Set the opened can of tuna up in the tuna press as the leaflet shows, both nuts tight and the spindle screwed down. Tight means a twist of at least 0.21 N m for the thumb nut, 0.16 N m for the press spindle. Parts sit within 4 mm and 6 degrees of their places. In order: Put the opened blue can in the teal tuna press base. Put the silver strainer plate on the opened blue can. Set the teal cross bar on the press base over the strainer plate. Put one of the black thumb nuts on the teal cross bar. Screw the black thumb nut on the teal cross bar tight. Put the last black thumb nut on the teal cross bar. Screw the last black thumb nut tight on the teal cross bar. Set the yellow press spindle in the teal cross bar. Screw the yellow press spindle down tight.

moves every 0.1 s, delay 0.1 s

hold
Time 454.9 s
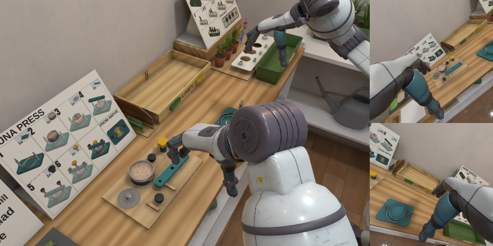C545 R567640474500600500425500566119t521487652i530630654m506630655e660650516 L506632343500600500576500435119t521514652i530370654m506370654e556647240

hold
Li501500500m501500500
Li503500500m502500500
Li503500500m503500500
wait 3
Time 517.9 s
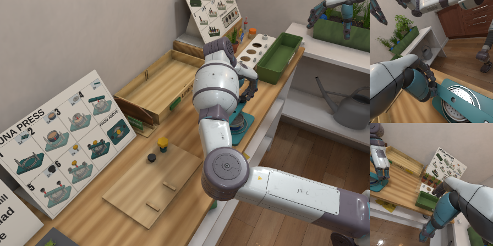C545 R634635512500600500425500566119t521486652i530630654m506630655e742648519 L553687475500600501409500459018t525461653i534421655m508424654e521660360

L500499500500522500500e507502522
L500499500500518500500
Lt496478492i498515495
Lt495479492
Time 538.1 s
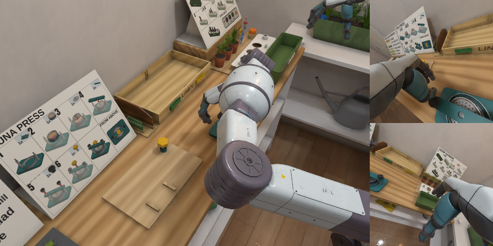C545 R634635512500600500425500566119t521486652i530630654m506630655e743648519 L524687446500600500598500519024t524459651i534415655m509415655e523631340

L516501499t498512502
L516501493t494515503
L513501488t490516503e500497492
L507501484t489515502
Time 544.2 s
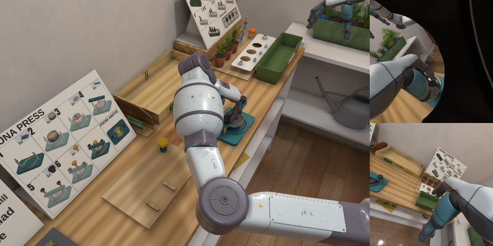C545 R634635512500600500425500566119t521486652i530630654m506630655e743648519 L533687445501600501403501477017t528461652i535421655m508425653e517660337

L501500500500501500500
Lt486478492i497515495m501506498
Lt486477491
L501500500500501500500t489480493i498513496m501505498
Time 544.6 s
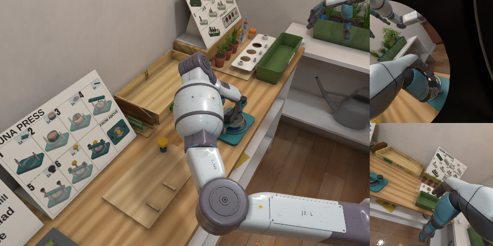C545 R634635512500600500425500566119t521486652i530630654m506630655e743648519 L533687446501600501403501477017t527461652i534421655m508425653e517660337

L501500500500496500500t495492498i499506499m500502499
L501500500500491500500t501500500i501500500m500500499e500496488
L501499499500491500500t500501500i500499500m500499500
L500498499500494500500m500499500
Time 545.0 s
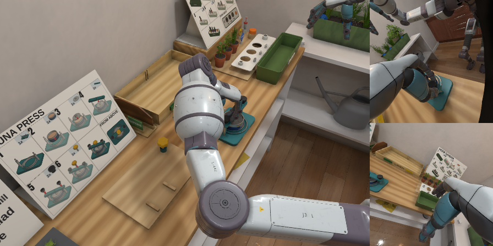C545 R634635512500600500425500566119t521486652i530630654m506630655e743648519 L533687446501600501405501470019t527462653i535421655m508425653e517660335

L500489500500496500500i500499500m500499500
L499477500500497500500t500501500i500497500m500498500
L488470496500486500500t499506500i500494500m500493500
L473472491500470500500t497510500i499491499m501489500e501484468
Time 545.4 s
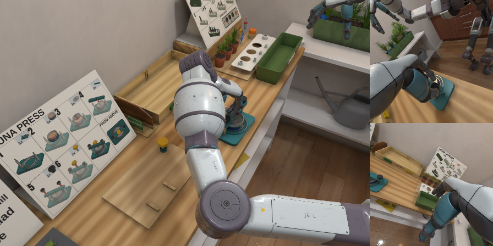C545 R634635512500600500425500566119t521486652i530630654m506630655e743647519 L533681446501600501407501462024t527464653i535418655m508422654e517658333

L459482485500459500500t496512500i499490499m501487500e502486453
L452493482500456500500t496512500i499490500m501488501e503492450
L449502482500456501500t497507500e505496451
L450506484500456501500t498504500e506497456
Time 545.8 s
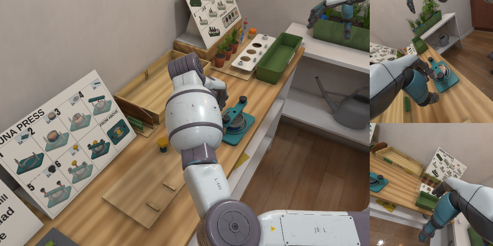C545 R634634512500600500425500566119t521486652i530630654m506630655e743648519 L519675441500600500436500423048t523476653i534407654m509408654e518653318

L451510484500456501500m500498500e507498459
L451511484501456501500e507498465
L450512483501457501500e507497470
L451514483500457501500e506497477
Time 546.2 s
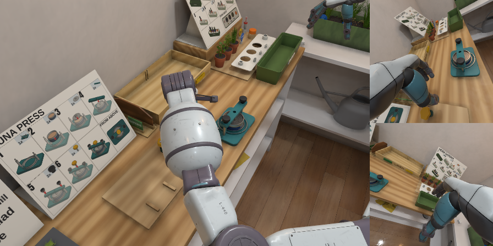C545 R634635512500600500425500566119t521486652i530630654m506630655e743648519 L497679433500600500500500400056t522480653i533404655m509404654e520651303

L454516485500458501500e504498485
L459519487500461501500e503498490
L470521490500471502500
L481521494500483502500
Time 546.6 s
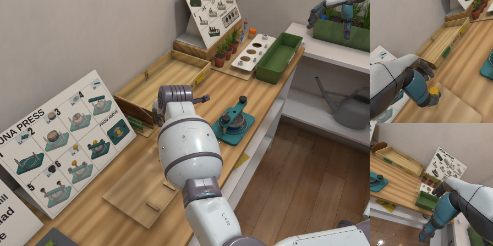C545 R634635512500600500425500566119t521486652i530630654m506630655e743648519 L478685427502600500554499416056t521480653i533404655m509404654e522650296

L491516497500492502500
hold
hold
L501500500
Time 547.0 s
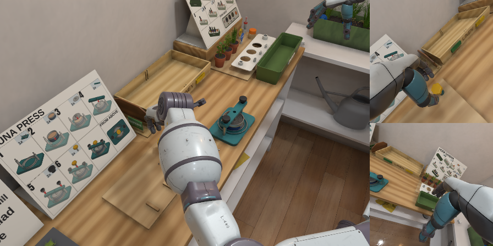C545 R634635512500600500425500566119t521486652i530630654m506630655e743648519 L475690426500600500562500422056t521480653i533404655m509404654e522651295

hold
hold
L499501499
hold
hold
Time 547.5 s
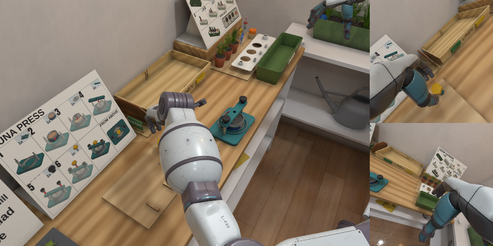C545 R634635512500600500425500566119t521486652i530630654m506630655e743648519 L475690426500600500562500422056t521480653i533404655m509404654e522651295

hold
L500506500t500497500i500503500m500503500
L500513500t500493500i500507500m500506500
L501519499t500490500i500509500m500509500
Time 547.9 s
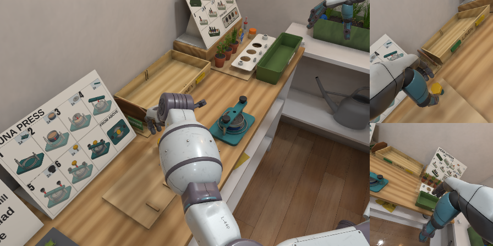C545 R634635512500600500425500566119t521486652i530630654m506630655e743648519 L475692426499600500562500422053t522479653i533406655m509405654e522652295

L501520499t500489500i500510500m500510500
L500516500t500491500i500505500m500505500
L499510500t500498500i500505500m500505500
Lt500499499i500503499m500502499
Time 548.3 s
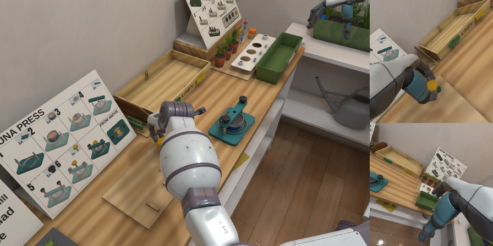C545 R634635512500600500425500566119t521486652i530630654m506630655e743648519 L475699426499600500562500422033t522468653i534415655m509415655e522655294

Lt501489497i499508498m500507498
Lt502477494i499511497m500510496
L500501500t502474493i499512497m500511496
Li498513497m499512496
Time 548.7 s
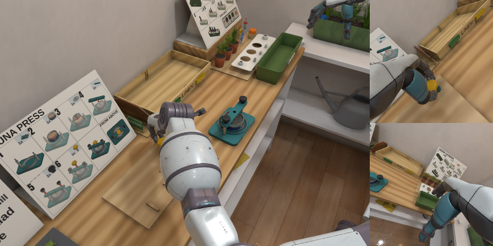C545 R634635512500600500425500566119t521486652i530630654m506630655e743648519 L475699426499600500562500422030t522467653i534417654m509417654e521655294

hold
L500499500t502477493
L500492500t502478494i499512497m500511497e501493501
L502481501500499500500t502480495i499511497m500510497
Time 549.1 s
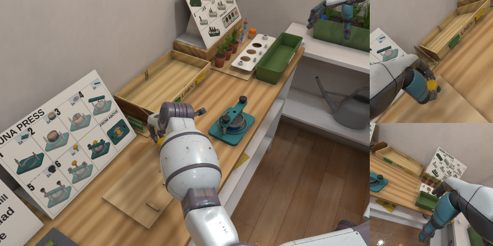C545 R634635512500600500425500566119t521486652i530630654m506630655e743648519 L475699426500600500562500422029t521467653i533417655m508417654e521655294

L511464506500495500500t502481495
L523453512500490500500t502482496i498510498m500509497
L538455519499486500500t502484496i498509498m500508497e500473519
L547464524499482500500e500470525
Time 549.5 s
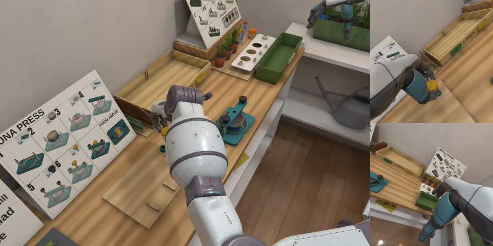C545 R634634512500600500425500566119t521486652i530630654m506630655e743648519 L481685429500600501569501428030t521468653i534418655m509417654e522650297

L552472526499480500500t502486497i499508498m500507498e500470531
L554474527499480500500e500472538
L555476528499480500500t501487497i499507498m500506498e501472544
L556479528499480500500e504469549
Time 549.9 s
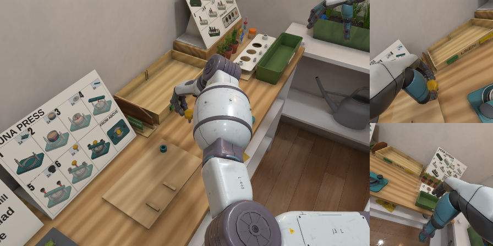C545 R634635512500600500425500566119t521486652i530630654m506630655e743648519 L502673439500600500586500450030t522468653i534418655m509417655e522638308

L557484529499480500500t501488497e507468552
L558489529499480500500e509472557
L558496530499480500500e511475559
L556503529499481500500t501486497e513480561
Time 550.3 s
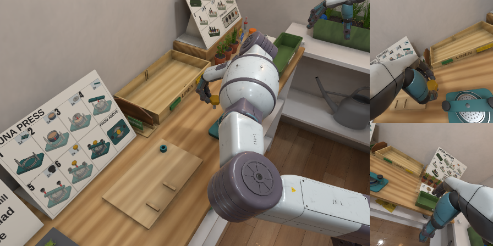C545 R634635512500600500425500566119t521486652i530630654m506630655e743648519 L525667450500600501597500476030t522468653i534418655m509417654e524626328

L547514523499483500500t501485497i499508498m499507498e512488554
L534523517499486500500t501484496e508498542
L518526509499491499500e503505526
L507523503499495499500t502485496e500507514
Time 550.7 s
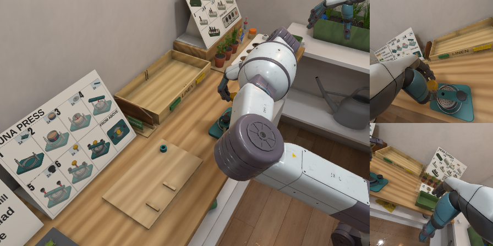C545 R635635512500600500425500566119t521486652i530630654m506630655e743648519 L542672459500600501600500497030t522468653i534418655m508417655e528621349

L501514500
hold
hold
hold
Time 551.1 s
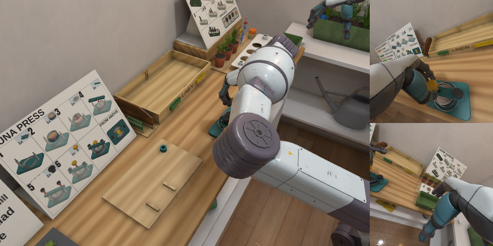C545 R634635512500600500425500566119t521486652i530630654m506630655e743648519 L543678459500600500600500501030t522468653i534418655m508417655e528623353

hold
hold
L501501501499500500500
L502503501497500501500
L502505502496500501500
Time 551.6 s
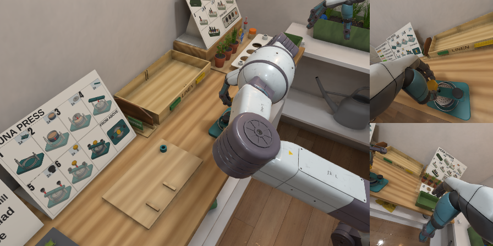C545 R634635512500600500425500566119t521486652i530630654m506630655e743648519 L544678459501600499600499501030t522468653i534418655m508417655e528623353

L501505502
L500505501
L500505499
L500505499
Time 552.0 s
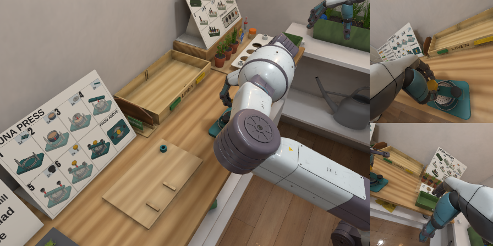C545 R634635512500600500425500566119t521486652i530630654m506630655e743648519 L544680460500600496600500501030t522468653i534418655m508417655e529623356

L500505500
L500504500
L500500500
Lt501484496m500507497
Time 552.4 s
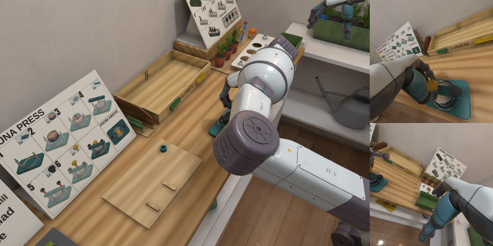C545 R635635512500600500425500566119t521486652i530630654m506630655e743648519 L544682460500600496600500501030t522468653i534417655m508417655e528624356

hold
hold
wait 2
L500500500500514500500t501483496i498509497m500508497
L500500499500529500500i498510497
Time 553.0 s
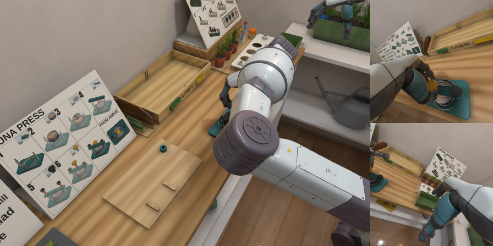C545 R634635512500600500425500566119t521486652i530630654m506630655e743648519 L544682460500600496600500500030t522468653i534417655m508417654e528624356

L500500498500543500500t502482496e487512458
L499501498501551500500m500509497
L499500498501554499500t501481495e486523447
L499500498502552499500
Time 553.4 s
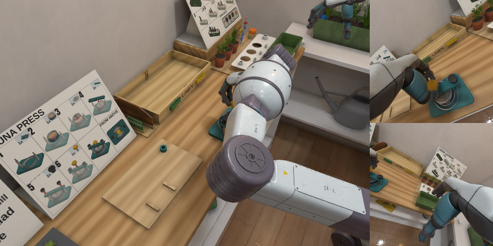C545 R635635512500600500425500566119t521486652i530630654m506630655e743648519 L544682460497600496581500441030t522468653i533417655m508417654e524629342

L498500499502545499500t500482495
L498500499502536499500e494521473
L498500500502523499500
L498500500501510499500
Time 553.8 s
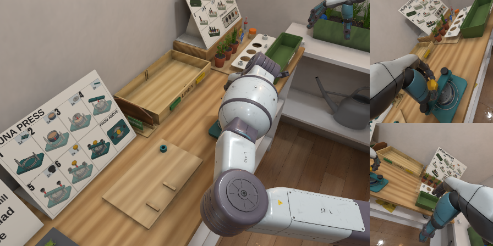C545 R634635512500600500425500566119t521486652i530630654m506630655e743648519 L544682459495600498539500408030t523467653i533417655m508417654e520639327

hold
hold
L500500500500500500500
hold
hold
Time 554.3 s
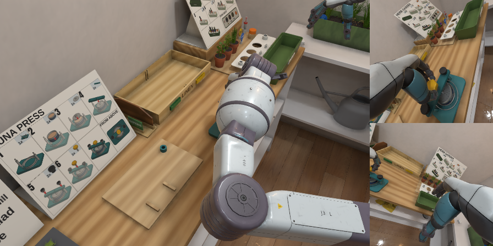C545 R635635512500600500425500566119t521486652i530630654m506630655e743648519 L544682459496600499530500405030t523468653i533417655m508417654e520640325

hold
L500500500
hold
Lt499482496m500508497
hold
Lt499485497i499509498m500507498
L499500500501499498500t500494499i500504499m500503499
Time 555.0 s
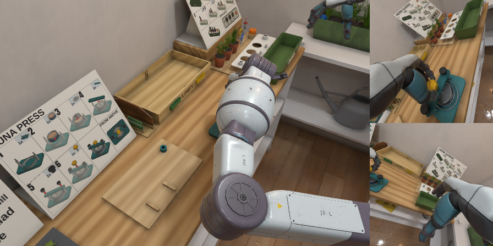C545 R634635512500600500425500566119t521486652i530630654m506630655e743648519 L544682459495600499530500405030t522467653i533417655m509417654e520640325

L498500500501496496500t501500500i500499500m500501500
L498500500501493496500t501500500m500499500
L499500500501489498500t501500500i499499500
L500500500500477500500t500500499i500499500m500499500e501495511
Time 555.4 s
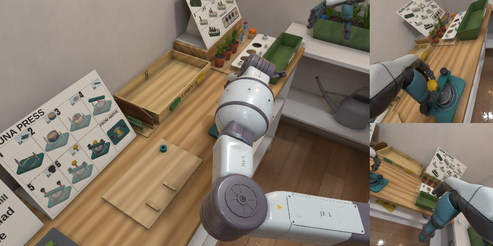C545 R634635512500600500425500566119t521486652i530630654m506630655e743648519 L544682459500600499535500406033t522469653i534416655m509416655e520640325

L501500500500462500500t500502500i500498500m500498500
L502500501499452501500t500506500i500493500m500494500
L501499502499447501500t500507500i500493500m500494500e512471547
L501500502499446502500t500504500i500496500
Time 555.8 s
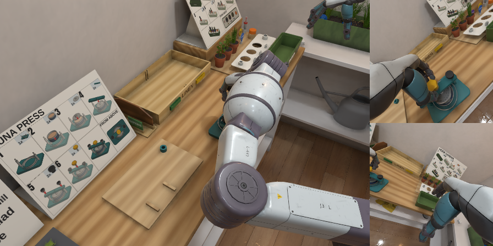C545 R634635512500600500425500566119t521486652i530630654m506630655e743648519 L544682459501600500574499433038t522472653i534413655m509413655e521636333

L500499501498445502500t500501500e517476556
L501500501498459502500
L500499501498480502500
hold
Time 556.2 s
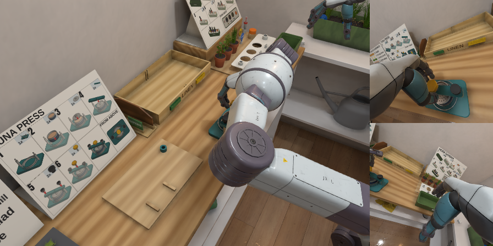C545 R634635512500600500425500566119t521486652i530630654m506630655e743648519 L544682460501600501600499492047t522476653i534408655m509409655e526628352

L500499498499499500500
hold
L500500501
L496501501
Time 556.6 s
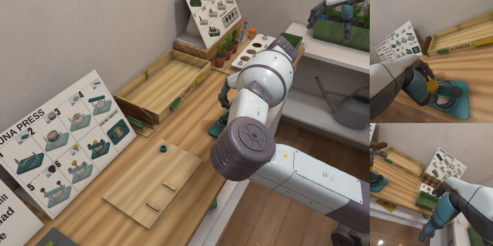C545 R634634512500600500425500566119t521486652i530630654m506630655e743648519 L544681459500600500600500502046t522476653i534408655m509409655e527627354

L490501500
L487501495
L487500488
L485501485t499495500
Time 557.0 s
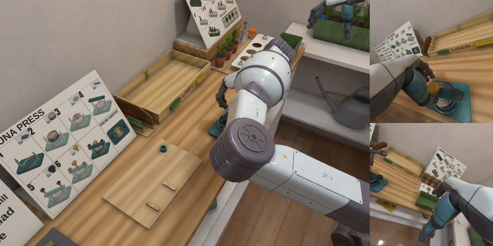C545 R635635512500600500425500566119t521486652i530630654m506630655e743648519 L541682459500600500600500502050t522479653i534408655m509409655e526628353

L482501487t498491500
L479501494t499487499
L479502502t503486499e499500495
L482502510t506487499
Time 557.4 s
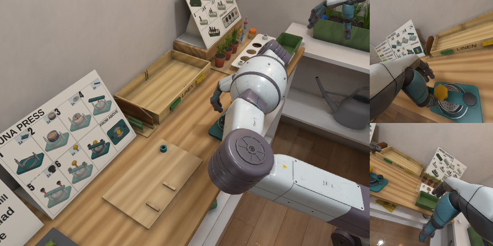C545 R635634511500600500425500566119t521486652i530630654m506630655e743648519 L536682454500600500600500501053t516482653i534408655m509409655e524630347

L488501516t508490500
L496501520t509495500
L503501520t508501501
L510501517t505504501
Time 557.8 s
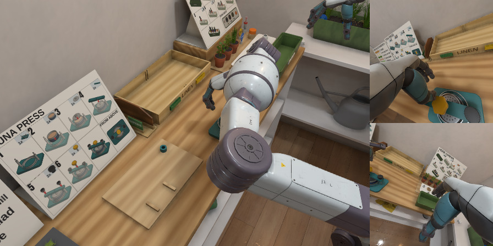C545 R634635512500600500425500566119t521486652i530630654m506630655e743648519 L530682459501600500600499502037t521466652i534408655m509409655e525630349

L514501512t503507501
L518501505t500509501e504495509
L519501498t498510501
L518501490t495511501
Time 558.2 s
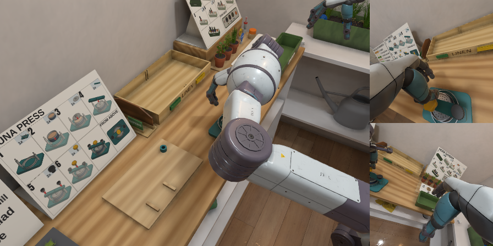C545 R634635512500600500425500566119t521486652i530630654m506630655e743648519 L534682465500600500600500502038t528467653i534408655m509409655e526629356

L513501485t493510501
L506501480t490508500
L497501479t489503500
L490501482t490497499
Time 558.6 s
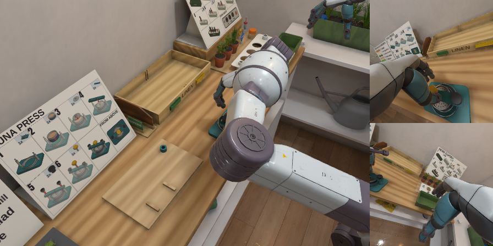C545 R635635512500600500425500566119t521486652i530630654m506630655e743648519 L540682460500600500600500502053t527482654i534408655m509409655e526629353

L484501487t492492499e496501482
L481501494t496489499e498500489
L480501502t500488499e499501496
L483501509t504490500
